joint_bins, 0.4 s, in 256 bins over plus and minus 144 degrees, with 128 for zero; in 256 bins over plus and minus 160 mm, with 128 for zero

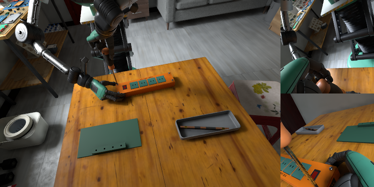R joints 40 35 -66 85 103 -19 4, 475 31 705, -24 80 -55, 96 28 -1, 68, tips 15 7 125, 24 91 125, 6 90 125, -10 43 56, -22 42 51. L joints 99 28 -96 81 129 -84 -95, 452 29 902, 0 -4 -100, 81 59 -3, 24, tips 16 -27 124, 23 -65 125, 6 -67 126, -10 -43 56, -21 -38 54. Torso joints 217. Base. Camera 969 127 1237, -64 1 -77, 13 99 -10

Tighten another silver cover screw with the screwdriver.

128 128 128 128 128 128 128 143 128 128 128 128 128 128 128 128 128 128 128 128 128 128 128 134 140 121 148 117 156 169 23 128 128 128 128 128 128 128 128 128 128 128 128 128 128 128 128 128 128 128
